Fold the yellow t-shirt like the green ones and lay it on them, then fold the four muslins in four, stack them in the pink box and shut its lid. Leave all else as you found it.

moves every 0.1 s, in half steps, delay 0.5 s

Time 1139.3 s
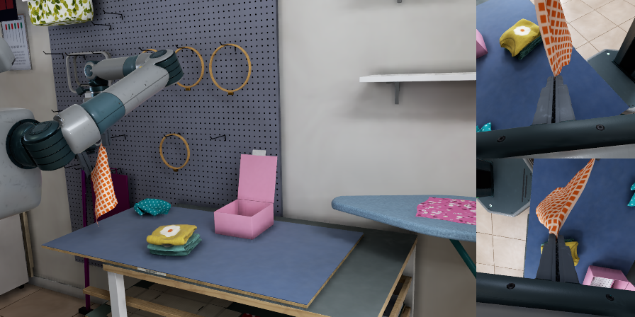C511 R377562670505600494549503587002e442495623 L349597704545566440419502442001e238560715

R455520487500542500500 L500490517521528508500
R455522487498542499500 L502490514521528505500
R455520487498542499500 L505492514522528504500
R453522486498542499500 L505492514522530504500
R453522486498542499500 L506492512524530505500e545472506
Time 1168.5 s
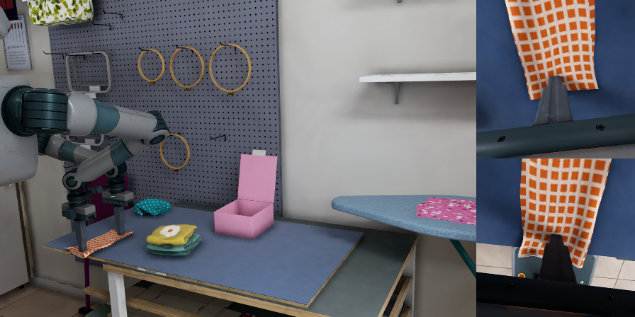C511 R351656653500600500586500448000e423544647 L377656692500600500414500551000e298560709

R506474495507472498500e501468506 L488468493499472494500
R509478494507468498506e501466506 L482470491499468494505
R513480489507466498500e502466504 L474472488499466494500
R517480490507464498503 L469474485500464493504
R519482487508462496500 L463476483500462493500
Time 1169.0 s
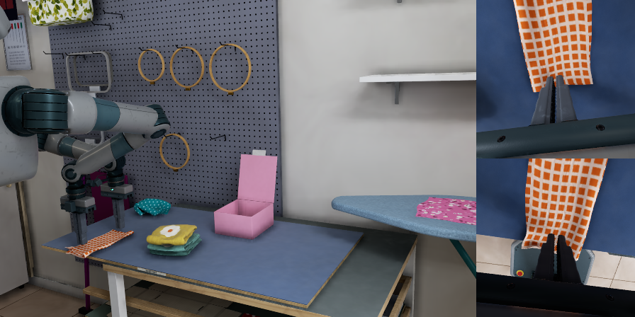C511 R352648653500600501588500453004e424539647 L377648692501600500412500548004e297557711

R521484485510462497504 L461480479499462492503
R519488484510460497500 L458482476499460492500
R519490484510458497504e521492488 L456486475499460492504
R518492486510458497500e530510480 L459488472499458492500
R518494486509458494500e531520478 L459492472499458492500
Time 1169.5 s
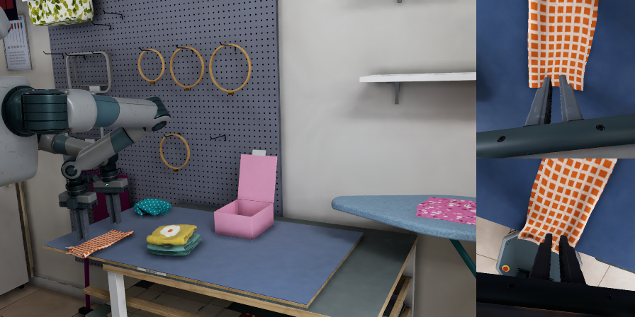C511 R354644652501600506596501473013e425532648 L373643691505600501404505528014e291556713

R517498487509458492500e521516485 L464494471499458492500
R514500488509458492505e514516488 L465498470499458492505
R512500487508456489500e515524486 L467498471499456492500
R511500486508456489503e519534481 L465500470499456492503
R509502484509458487500e519540481 L467500468499456492500
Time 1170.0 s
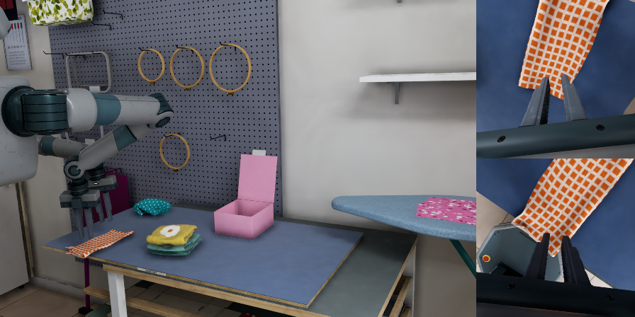C511 R358642650500599512600500500021e428530647 L365640686511599502401511501021e280558714

R508504486509458487500e515538483 L468500466500456490500
R506504485509458487500e508530489 L469500465498458489500
R505504486508458489505e507528488 L468502462498458489505
R502506484508460489500e511532486 L467502461499460492500
R501506486508460489500e511540481 L466504458499460492500
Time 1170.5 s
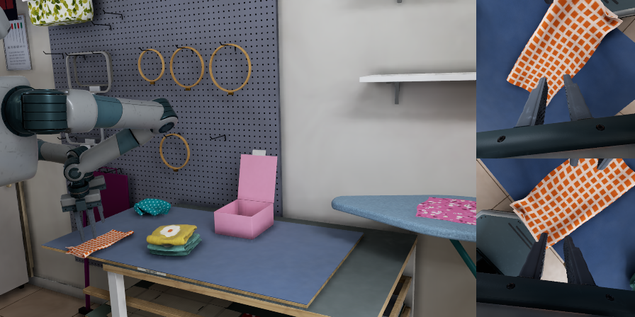C511 R360642648502598518596492528029e432534644 L358639681515599505405516472029e272563712

R498506486510462490500e514544478 L469502455499460492500
R497508488508464489500e512550477 L470504453499462492500
R494508488509466487500e505554479 L470506450500464490500
R492512487509468484503e493556485 L469512447500466490503
R491514486509470484500e482552491 L469520445503468490500
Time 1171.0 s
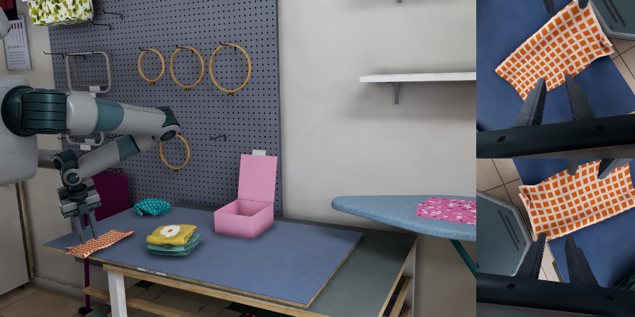C511 R361643645504597525583483553034e434540641 L352640674520598509418522447034e265570709

R488518486509474484500e478554493 L470528443503470490500
R485520487509476484500e479556492 L471532441503474490500
R485520487508478486500e476552492 L471534441502476491500
R486518489508480486500e476546495 L474532444502478491500
R486516489507482488500e480538497 L477530451500480493500
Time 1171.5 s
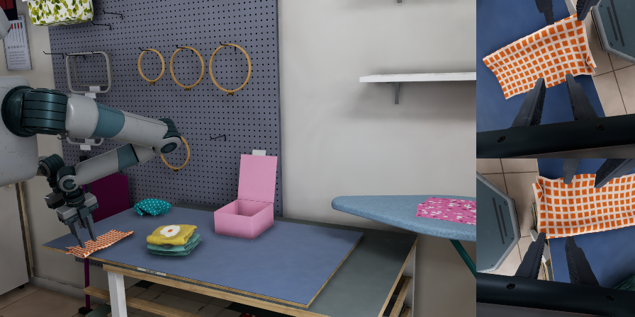C511 R361645643505595532567473569037e435550637 L346642665523596514435526429037e261579703

R489512492506486492500e485528497 L483520465502486494500
L490510480
hold
hold
L500500497
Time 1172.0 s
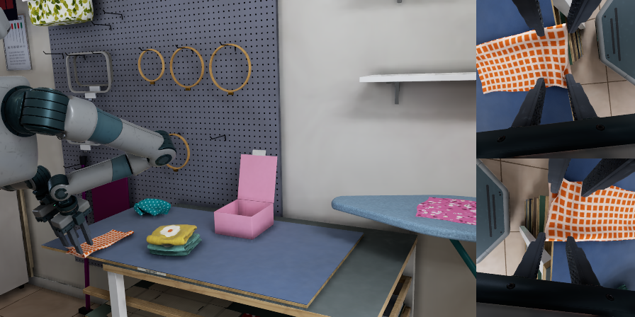C511 R358649641509592538552464577037e430560636 L340648654526594520450531419037e257590694

hold
hold
hold
R500510500e506512489 L500510497
R500522500500502500500e507524480 L498522499
R500530500e509534472 L498532499
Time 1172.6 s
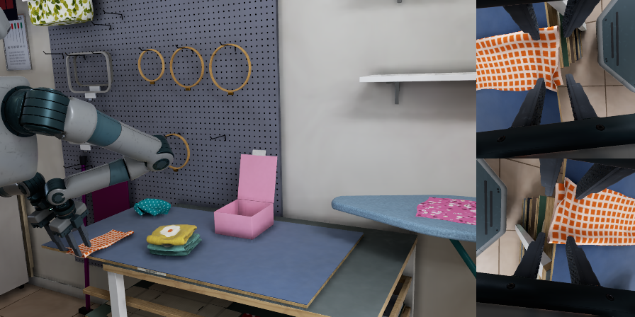C511 R357650640509591540547461579037e428564636 L339650651527594522455532417037e256595689

R500532500e510536470 L498532499
R500524500e508528476 L498524499
hold
R500506500500500500500
L501500498
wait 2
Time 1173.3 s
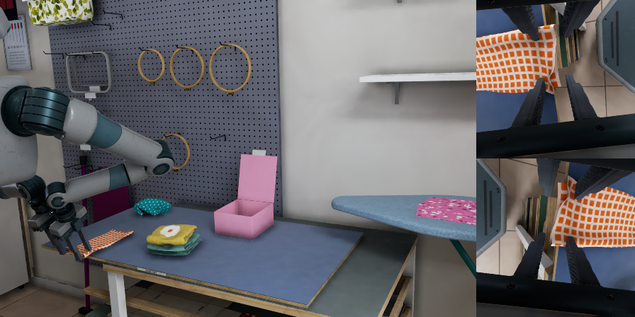C511 R357654640510591540548461579037e429569632 L339654651527594522455532417037e254596688

R500498497
hold
L501500498
R500500500 L500502500
hold
L500502500
L501502498
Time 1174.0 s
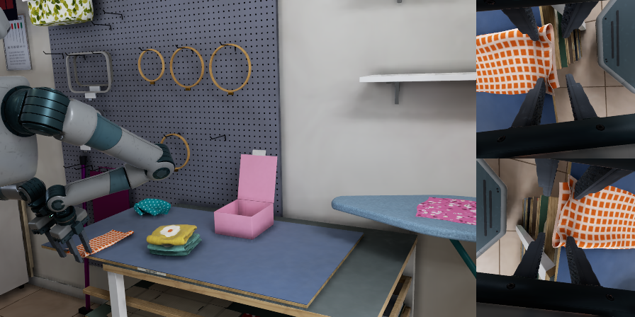C511 R357656640510591539548461579037e429571631 L339656651527594522455532417037e254596688

L501502498
R500500497 L501502498
L501502498
L501502498
R501500498 L501502498
hold
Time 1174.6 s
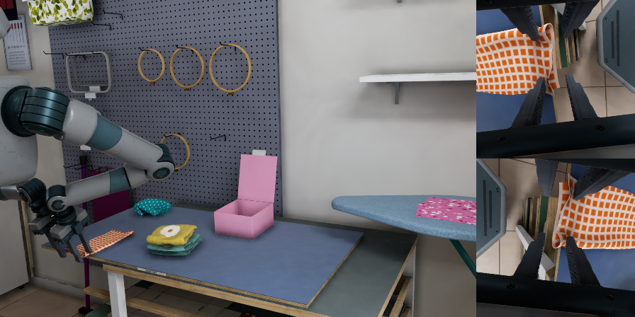C511 R357656641510591539548461579037e429571631 L339656651527594522455532417037e254596688

hold
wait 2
R498500499 L500502500499500502500
hold
hold
R500500500
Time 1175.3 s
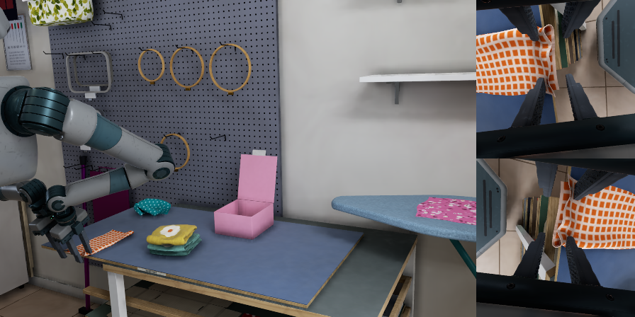C511 R357656641510591539548461579037e429571631 L339657651527594522455533417037e254596688

hold
L501500498
hold
R501500498500500500494 L501502498500500500495
L502500501
R502498501500500500494 L500502500500500500495
R503498502 L502500501
R502496504500500500496 L502500501499500502495
R504496505 L500500503
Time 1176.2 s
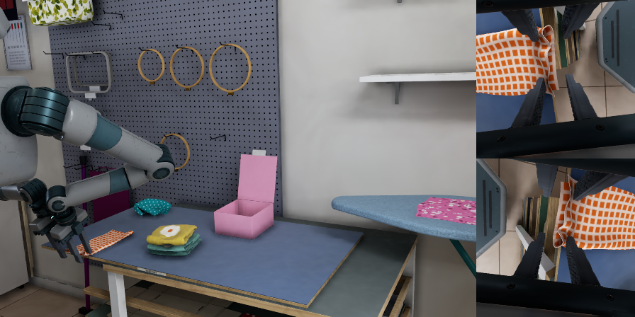C511 R357657641510591539548461579037e429571630 L339657651526594522455532417037e254596688

R502498504500500500495 L500500503497500500495
R504498505 L502500504
R503498502500500500495 L500500503498500499494
R505496504 L502500504500500500500
R503498502500500500493 L500500503499500502493
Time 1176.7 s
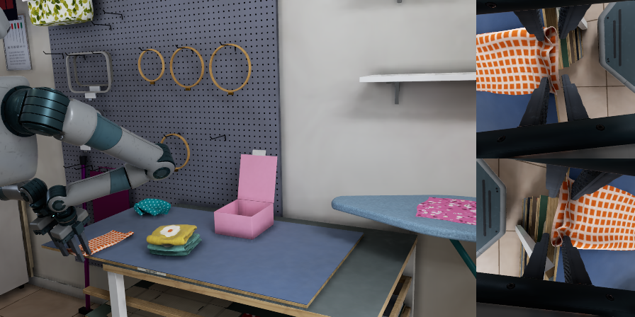C511 R357657641510591539548461579023e430570631 L339656652527594522455533417023e254596688

R505496506500500500493 L504500508499500502494
R505500506 L504500508
R505498506 L504498508
hold
hold
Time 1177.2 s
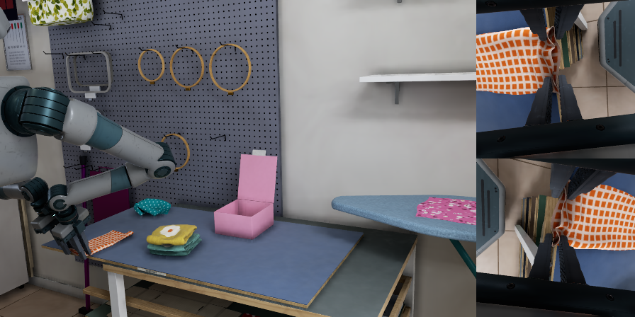C511 R358656642510591539548461579013e430570631 L340656653527594522455532417013e254595689

R500498500 L502500501
R498500499500500500495 L502502501
hold
hold
hold
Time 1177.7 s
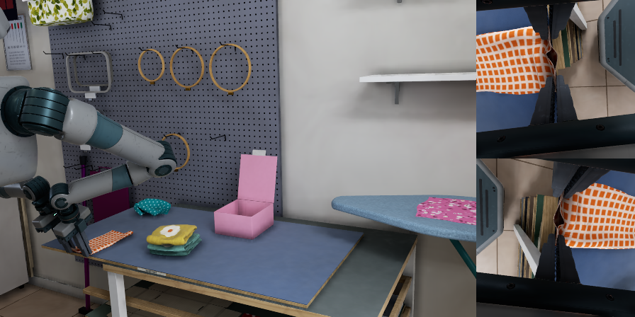C511 R359655644510591539548461579003e431568631 L340656654526594521455532417005e254594690

hold
R500500500 L502500501
R500498500
L502498501
R500496497 L502496501
R500496497
R500494497 L501496498
L500496497501500498495
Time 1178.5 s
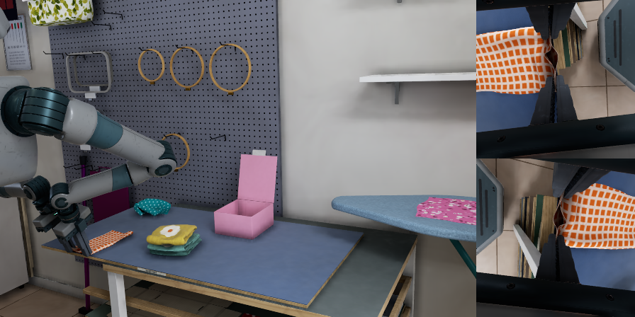C511 R359655644510591539548461579002e431568631 L341655655526594521454531417005e255594690

hold
hold
hold
hold
hold
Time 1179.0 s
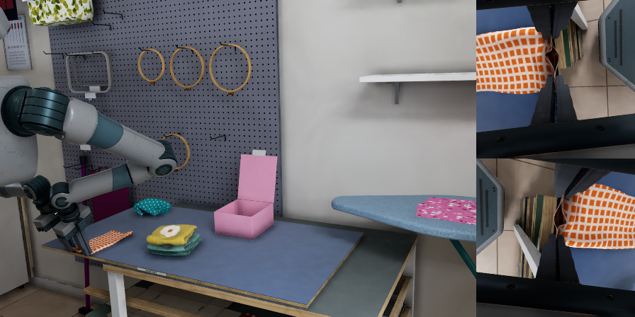C511 R359655644510591539548461579002e431568631 L341655655526594521455532417004e255594690

R502490504497500500500 L502490501502500501500
R506480509495500504500 L504480505
R509470514492500504500 L507468510
R511466516492500504500 L511462516502498501500
R513462519493500502500 L513458519
R515458523 L513456522500500503500
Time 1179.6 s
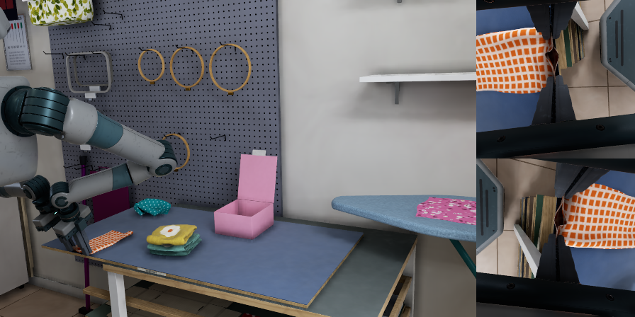C511 R359655644510591539548461579002e431568631 L341655655527594522455532417002e254594690

R518456526496500502500e524444508 L515454523499500502500
R519452529e524440508 L517452527
R519450529496500502500 L520452530498500503500
R519448531496500502500 L522450534
R520446534496500502500 L522448534496500502500
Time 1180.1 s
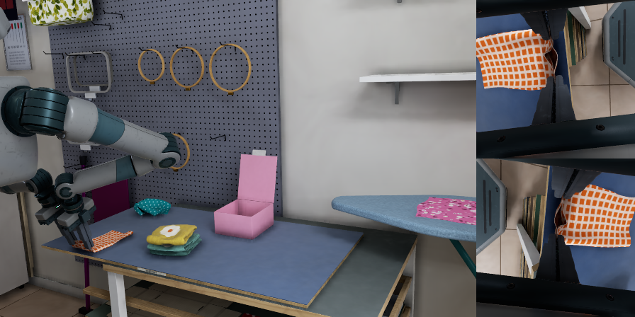C511 R361649647508593535549466580002e435562632 L342649658526594523455533417002e257593692

R521446535498500503500 L523444537496500502500
R523442537498500503500 L523442537496500502500
R523440537498500503500 L523440537496500502500
R526436536496500502500e528424496 L524438535496500502500
R524436535495500504500e525424493 L524436535496500502500
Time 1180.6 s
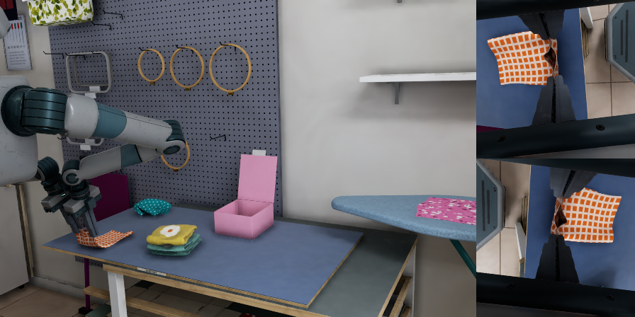C511 R364640653507594533549468581002e439551633 L346640664525594521454531417002e261587697

R524434535 L526434536496500502500
R524434535495500504500 L526432536496500502500
R526432536 L527432535496502502500
R527430537495498504500 L527432535496502502500
R527430537 L527432535495500504500
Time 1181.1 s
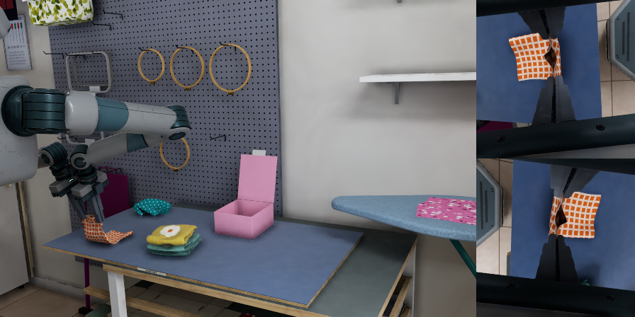C511 R369629660505595530549471582002e444539633 L350629671524595518454528416002e264580703

R528430536495500504500 L527432535
R528432536496500502500 L529430539498500503500
R528432536496500502500 L530432537496500502500
R530434537496500502500 L530434537496500502500e525436526
R530434540496500502500e511446481 L532434538496500502500e522418531
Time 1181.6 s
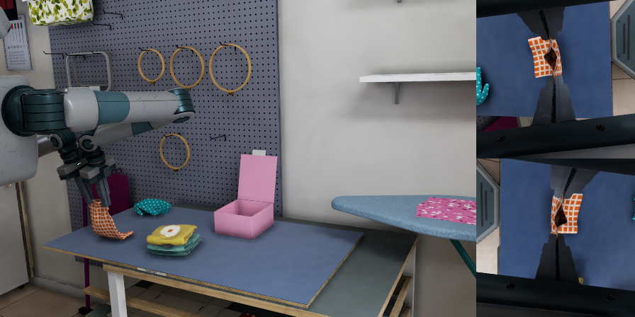C511 R374616668503596527549475583002e449525631 L355616678522596515453524415002e269571708

R530436540e510448483 L532434538e520418530
R530436540498500503500 L530436540496500502500
R532438538496500502500 L530436537
R531438535 L531438535496500502500
R528438533496500502500 L529438531
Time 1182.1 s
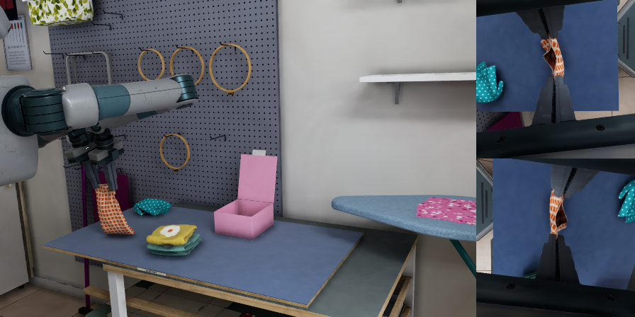C511 R379604675502597524550478584002e452513627 L361604686520597513453521414002e274562713

R527438530 L527440530496500502500
R525440526 L525440526
R523440522499500502500 L523440522e524446508
R523442519498500503500 L521442518499502502500e520434510
R521444515 L521442515499500502500e521432508
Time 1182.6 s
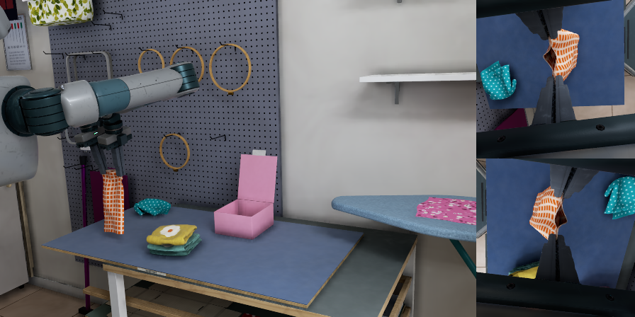C511 R385592683500598522550481585002e454504624 L367592693519598510452518414002e278548717

R522446514496500502500 L522446514e521444505
R522446511 L522448511497500500500
R518450509 L518450509
R517452507 L517452507497500500500
R515456506499500502500 L515456506497500500500e517466500
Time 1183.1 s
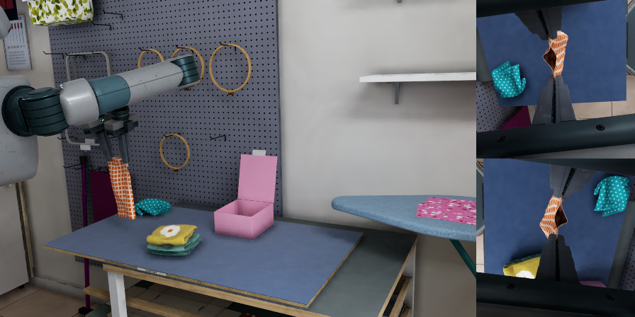C511 R390581688499598520550483585002e455498621 L372581699518598509452516414002e283539719

R512460504e499480492 L514460505e517462497
R509472502e498486496 L509472502499500502500
hold
hold
hold
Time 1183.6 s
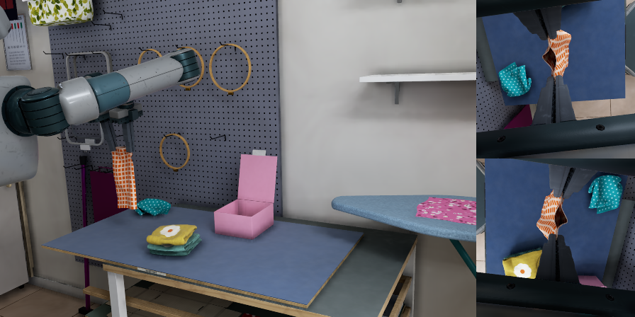C511 R394571691498598519550485585002e455494619 L376571701517598507452515414002e286530720

hold
hold
hold
hold
R498498499
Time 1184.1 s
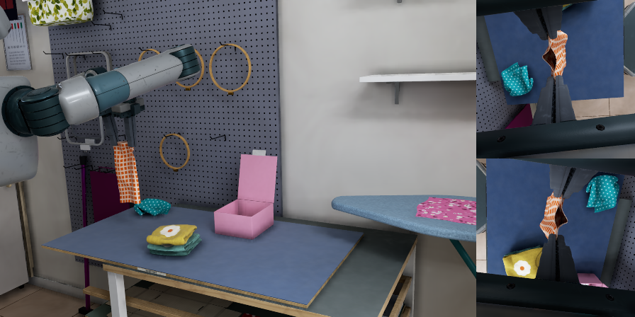C511 R396567691497598518550486585002e455491617 L378567702516598506452513413002e288525720

hold
hold
hold
hold
hold
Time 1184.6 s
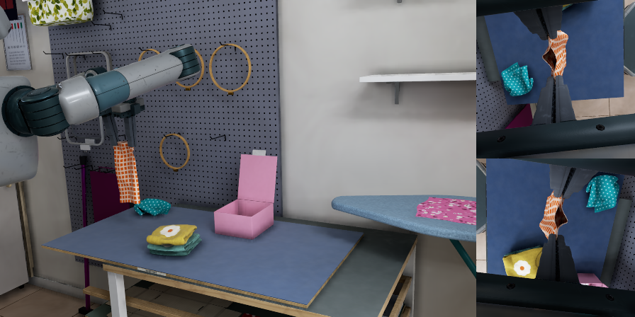C511 R396567691497598518550486585002e455491617 L378567702516598506452513413002e288524720

hold
B500498500
B500492500
L498498499 B500483500
B499473500
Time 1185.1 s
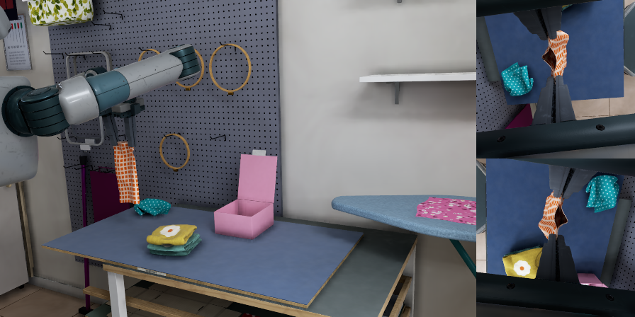C511 R396567691497598518550486585002e455491617 L378567702516598506452514413002e288524720

B499463500
B499454499
R502498494 B500446499
B499440499
B499435500
B499433499
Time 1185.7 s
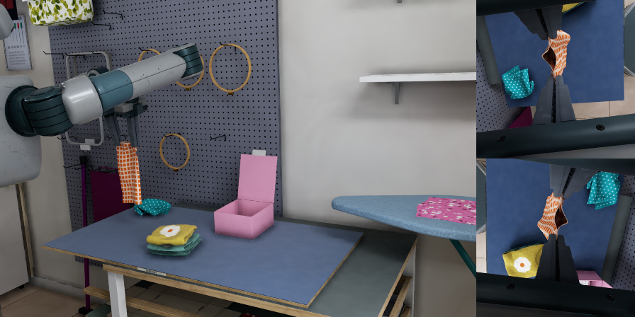C511 R400567689498598518550486585002e461491614 L382567699517598506452513413002e294525716

B499431499
B499430499
B499431500
B499435499
B499439499
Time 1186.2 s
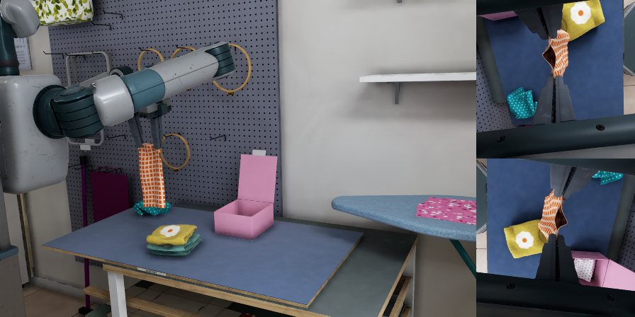C511 R426567673497598518551486585002e486491599 L408567684516598506452513414002e319525702

R496498499498500499500 B499445499
B499452500
R494498501 B499460500
B500469500
B500479499
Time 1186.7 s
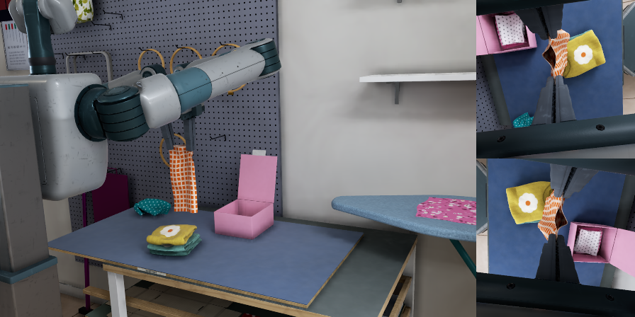C511 R458567654497598518551486585002e517491580 L440567665516598506451513414002e351525683

B500489499
hold
hold
hold
hold
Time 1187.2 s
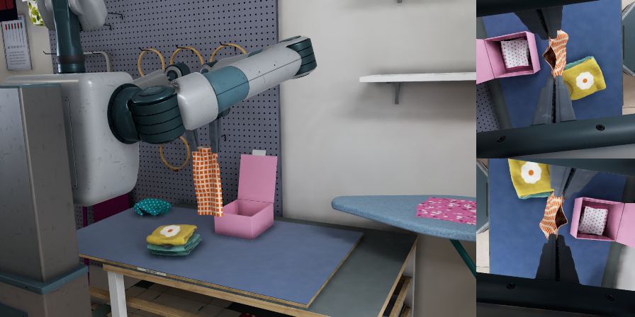C511 R479567641497598518551486585002e538491568 L461567652516598506451514414002e371525671

hold
hold
hold
hold
R497498500 L497498500
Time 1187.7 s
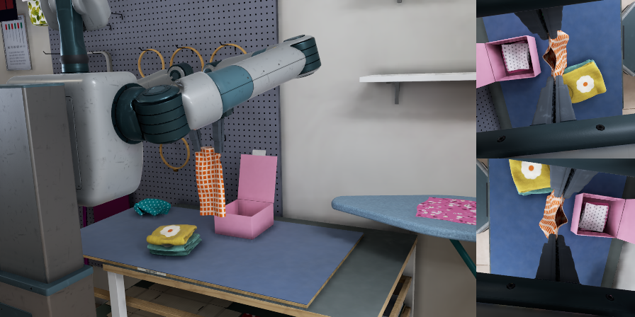C511 R481567641498598518551486585002e540491566 L463567651517598506451513414002e374525670

R504498508 L504498508
R510498517 L509496519
R516496529 L516496529
R520496537 L520496537
R524496545 L525496543
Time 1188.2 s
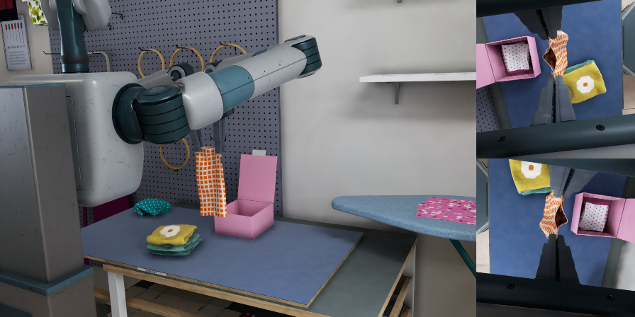C511 R481567640498598518551486585002e540491566 L463567651516598506451513414002e374525669

R526496549 L526496549
R529496551503498500500 L528494553
R531496555 L531496555
R535496558e483514527 L533496557
R535498560e479510529 L535496558
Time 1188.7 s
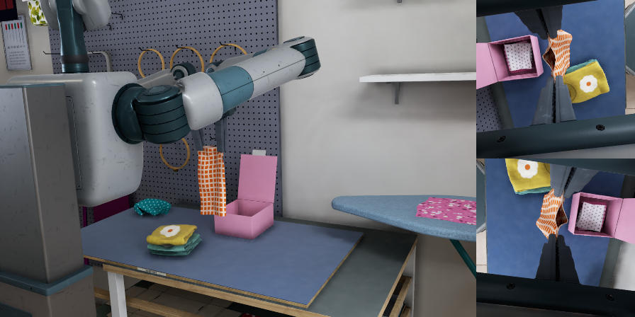C511 R483567644498598517551486585002e539492568 L465567655516598506451513414002e375524669

R535498560 L535498560
R535498560 L535498560
R536498559 L535498560
R535498558 L535498558
R534500555 L534498555
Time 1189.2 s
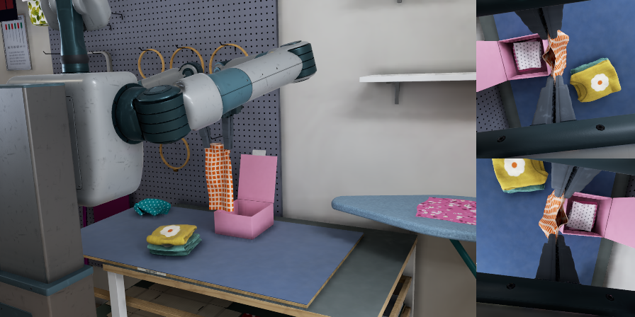C511 R489566655497598518550486585002e537494571 L471566665516599505451513414002e379523669

R532498554 L532500551
R530500550 L529498549
R528500546 L527500545
R524500538e470514535 L522498541
R521500533e471508529 L520500534
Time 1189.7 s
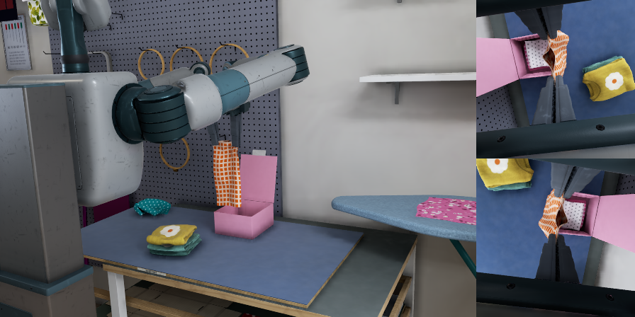C511 R496566667497598518550486585002e533496577 L478566677516599505451513414002e385522667

R515498521 L513498522
R507498510
hold
L498498499
hold
